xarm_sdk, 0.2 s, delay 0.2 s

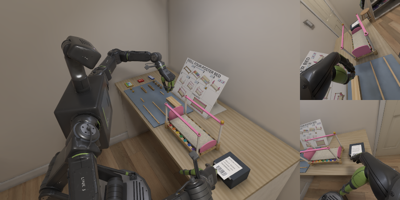R 448 -286 180, -25 71 -66, 97 18 -18, 96, tips 15 -12 123, 21 106 124, 4 106 125, -13 107 122, -28 104 102. L 447 320 186, 3 -2 -100, -61 79 -3, 5, tips 16 -35 124, 24 -53 126, 7 -57 126, -10 -40 63, -21 -39 57. Base. Camera 271 -718 839, 4 82 -57, 99 -10 -7
right.set_servo_cartesian([448.0, -286.0, 180.2, -165.0, -47.0, 89.7])
right.set_gripper_position(850)
right.move_thumb(15.0, -12.0, 123.1)
right.move_index(21.1, 105.6, 124.2)
right.move_middle(4.0, 106.3, 125.3)
right.move_ring(-12.5, 106.7, 121.6)
right.move_little(-28.1, 104.4, 102.2)
left.set_servo_cartesian([446.6, 320.4, 185.6, -178.0, 0.3, -142.1])
left.set_gripper_position(43)
left.move_thumb(15.5, -35.5, 124.4)
left.move_index(24.1, -53.3, 125.7)
left.move_middle(6.9, -57.3, 126.0)
left.move_ring(-9.7, -40.2, 62.8)
left.move_little(-21.0, -39.4, 56.8)
base.move(0.0, 0.0, 0.0)

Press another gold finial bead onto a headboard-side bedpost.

right.set_servo_cartesian([448.4, -286.3, 179.9, -165.0, -47.1, 89.7])
left.set_servo_cartesian([507.7, 250.7, 221.9, -178.2, 0.7, -148.8])
left.set_gripper_position(0)
left.move_thumb(15.4, -39.2, 123.6)
left.move_index(23.9, -52.5, 125.4)
left.move_middle(6.7, -54.6, 124.9)
left.move_ring(-9.8, -40.3, 63.2)
left.move_little(-21.0, -39.5, 57.2)
base.move(0.0, -0.1, 0.0)
